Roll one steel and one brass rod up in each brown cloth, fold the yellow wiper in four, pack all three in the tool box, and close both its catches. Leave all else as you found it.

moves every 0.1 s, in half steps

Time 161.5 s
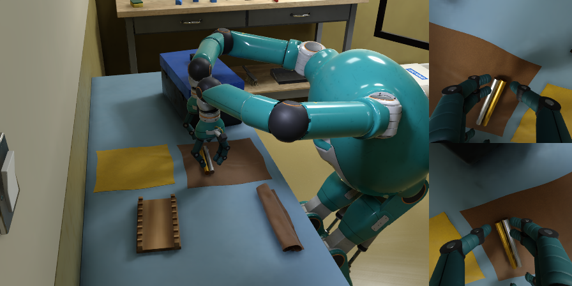C531 R488683573501600500599499488031t500475645i512523647m488523647e506626645 L495684533501600501413501450031t500525646i512476647m488477646e542619475

R461500512500534500500 L469500471500464500500
R461500512500536500500e500498500 L469498471500464500500
R461502512500536500500e500492498 L469500471500464500500
R463500512500534500500e500494498 L471500471500466500500
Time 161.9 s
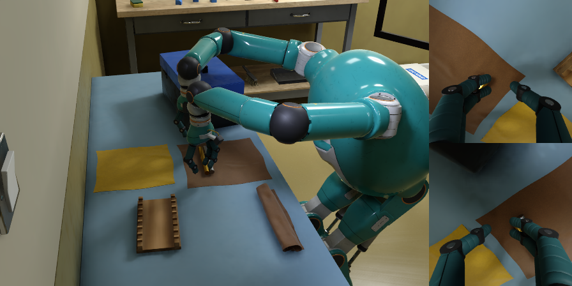C531 R480683576501600500593498462031t500475645i512523647m488523647e506626645 L489684527501600501430501428031t500525646i512476647m488477646e542619474

R467500511500530500500 L472500476500470500500
R472506506500524500500 L475506482500476500500
R475514503500518500500 L478512487500482500500
R482518500500512500500 L483516492500488500500
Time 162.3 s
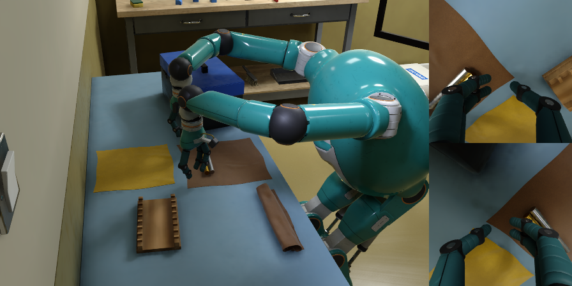C531 R474685577502600499585498447031t500475645i512523647m488523647e506626644 L484686523501600501443502418031t500525646i512476647m488477646e541621475

R488516499500508502500 L488516497500492500500
R494508499
R498502500500502500500 L498504500
hold
